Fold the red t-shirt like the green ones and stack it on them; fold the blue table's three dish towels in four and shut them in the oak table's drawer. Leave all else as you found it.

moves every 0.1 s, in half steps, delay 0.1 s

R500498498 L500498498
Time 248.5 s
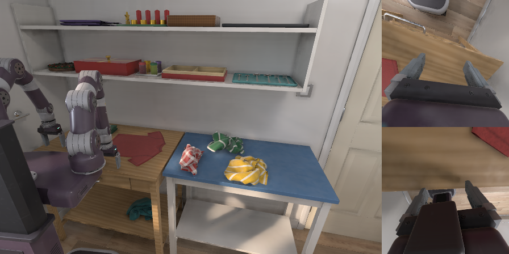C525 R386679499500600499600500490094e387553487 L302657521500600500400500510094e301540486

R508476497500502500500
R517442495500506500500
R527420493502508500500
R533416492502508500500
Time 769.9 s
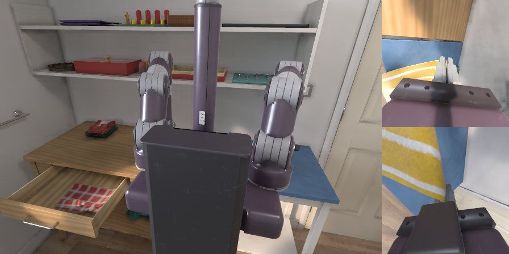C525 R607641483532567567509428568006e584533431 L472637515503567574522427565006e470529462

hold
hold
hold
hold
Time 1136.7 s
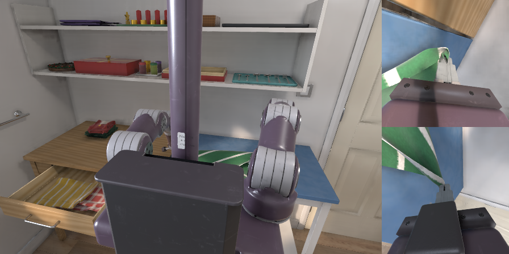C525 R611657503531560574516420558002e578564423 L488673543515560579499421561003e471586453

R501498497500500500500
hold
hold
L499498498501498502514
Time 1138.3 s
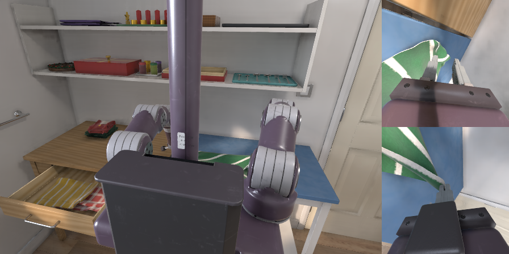C525 R611657503531560574516420558002e578564423 L488670539515560579499420561037e471580452

L490458440504502499500
L490464434508504500500
L491466423511504501500
L492466414511504501504
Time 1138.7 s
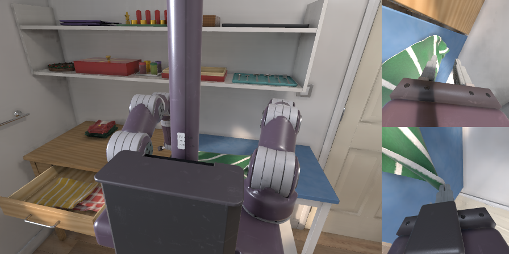C525 R611657502531560574516420558002e578564423 L486662527516557580500419558041e471567450

L493468410511504501500
L495474409511504501500
L497482411511504501500
L498488413513506500503
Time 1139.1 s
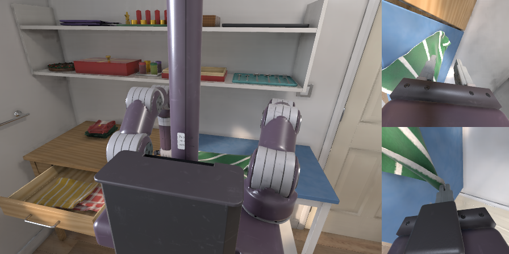C525 R611657502531560574516420558002e578564423 L484654505517550585503414551045e471558445

L500500414513508500500
L505510415513510500500
L510522413515512500500
L514532410515514500500
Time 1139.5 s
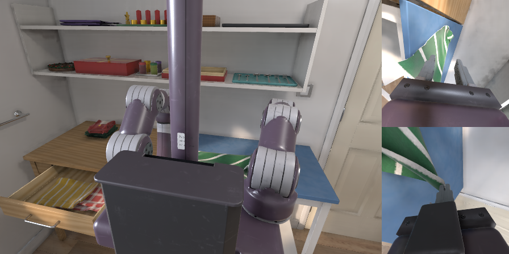C525 R611657502531560574516420558002e578564423 L484655487522543587506410543048e473561442

L515540415514514498500
L516542424516514497503
L514544439516514497500
L513546454515512500500
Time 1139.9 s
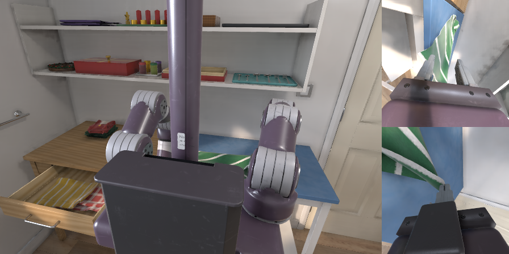C525 R611657502531560574516420558002e578564423 L487663472530535589509406534051e476578440

L508546472510508499500
L505546484508506498500
L505548490507504496500
L503550491507504496500
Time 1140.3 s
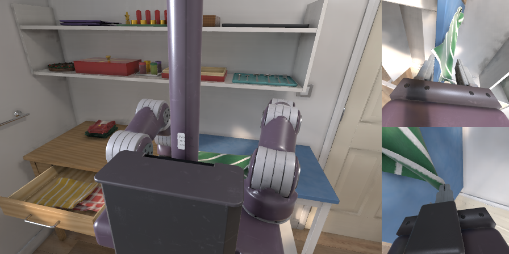C525 R611657502531560574516420558002e578564423 L490673466536527589510404525051e476594436

L502554493506504498500
L503552495506502498500
L501532496
L499510496
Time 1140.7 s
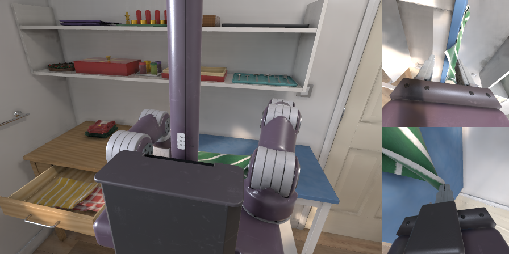C525 R611657502531560574516420558002e578564423 L491686465539520590508402519051e474608432

hold
hold
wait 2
L498498501
hold
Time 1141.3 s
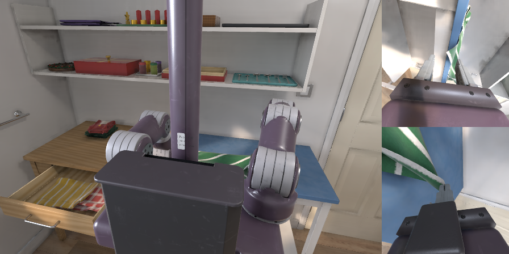C525 R611657502531560574516420558002e578565423 L491686465539521590508402519051e474610432

hold
hold
L511500528502500499500
L524500555504500499496
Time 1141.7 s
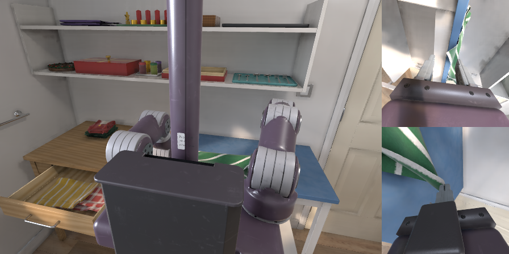C525 R611657502531560574516420558002e578565423 L491686465539521590508402519051e474609432

L526498561
L521498552502500499500
L515498535502500499500
L509496520502500499491
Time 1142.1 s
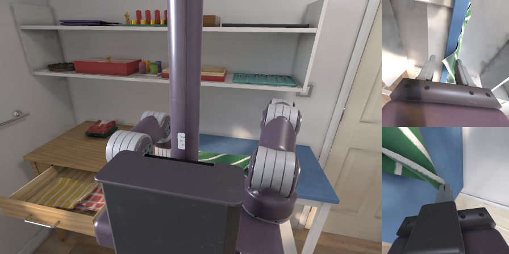C525 R611657503531560574516420558002e578565423 L496686478539518590507402517047e476609434

L503492510502500499500
L501486502502500499494
L499484496
L499484496500500500489
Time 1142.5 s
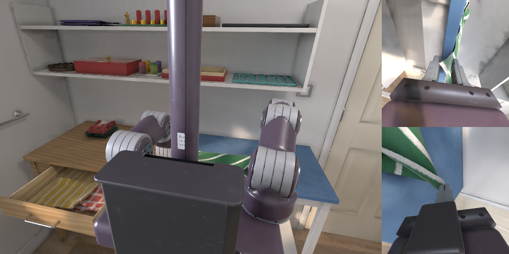C525 R611657502531560574516420558002e578564423 L497685480539517590507401516032e477608435

L499490498
L500496500500500500490
L501500502
L501500504500500500489
